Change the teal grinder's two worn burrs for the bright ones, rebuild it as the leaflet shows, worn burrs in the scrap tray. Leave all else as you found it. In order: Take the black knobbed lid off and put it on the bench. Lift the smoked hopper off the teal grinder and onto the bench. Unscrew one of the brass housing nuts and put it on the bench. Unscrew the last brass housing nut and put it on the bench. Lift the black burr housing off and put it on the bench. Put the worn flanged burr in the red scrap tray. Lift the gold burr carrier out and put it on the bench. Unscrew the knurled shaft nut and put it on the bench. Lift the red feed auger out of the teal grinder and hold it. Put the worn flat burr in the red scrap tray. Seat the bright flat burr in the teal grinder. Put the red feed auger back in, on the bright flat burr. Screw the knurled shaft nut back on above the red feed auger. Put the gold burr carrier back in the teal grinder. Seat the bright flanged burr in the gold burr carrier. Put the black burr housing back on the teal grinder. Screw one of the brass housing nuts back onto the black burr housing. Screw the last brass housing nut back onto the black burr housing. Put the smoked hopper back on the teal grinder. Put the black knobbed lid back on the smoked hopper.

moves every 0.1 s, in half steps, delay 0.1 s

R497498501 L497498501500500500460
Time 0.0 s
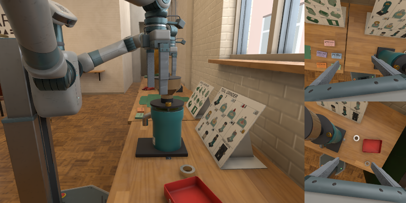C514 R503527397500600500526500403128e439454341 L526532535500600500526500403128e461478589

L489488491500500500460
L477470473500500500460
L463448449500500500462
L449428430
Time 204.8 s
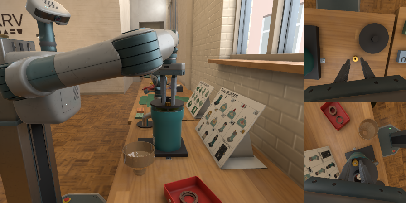C514 R516552442500600500412500548023e490498362 L510603520500600500478500598040e471499586

R499498497501648498500
R496498498501652498500e494474499
R496498498501654498500
R496498498500654500500
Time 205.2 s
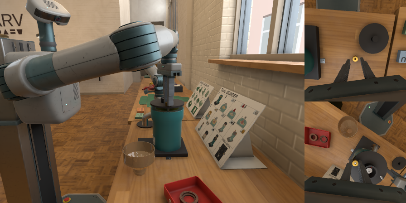C514 R516552442500600500471500596022e490494362 L510603520500600500478500598040e471499586

R496498498500654500500e494472504
R496498498500654500500
R496498498500656500500
R498498499500656500500e493472506
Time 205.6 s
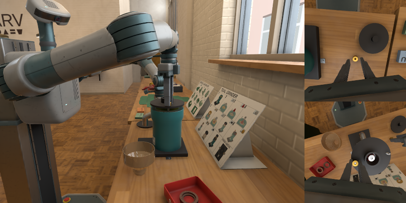C514 R516552442500600500550500586022e488490362 L510603520500600500478500598040e471499586

R498498499500656500500
R498498499500656500500
R498498499500654500500e491466507
R498498499500654500500
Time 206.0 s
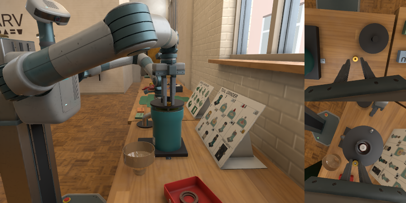C514 R516552442500600500598500520022e487485362 L510603520500600500478500598040e471499586

R498498499501654498500
R498498499501656498500e490466509
R500498500501656498500
R500498500501656498500e488462512
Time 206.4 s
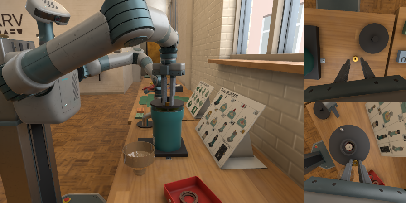C514 R516552442500600500581500442022e485480363 L510603520500600500478500598040e471499586

R500498500501656498500
R500498500501656498500e487458516
R500498500500656500500
R501498498500654500500e483456519
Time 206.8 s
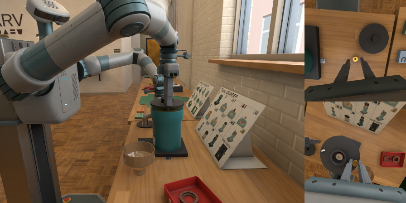C514 R516552442500600500511500401022e483474364 L510603520500600500478500598040e471499586

R501498498500654500500
R501498498498654499500
R501498498498656499500e481454524
R499498497498656499500
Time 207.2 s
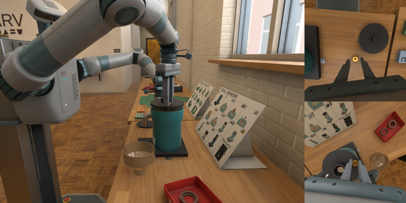C514 R516552442499600500435500424022e480467367 L510603520500600500478500598040e471499586

R499498497499640497500
R499498497498564499500e492480514
R499498497498474499510
R499498497500400500500e516532487
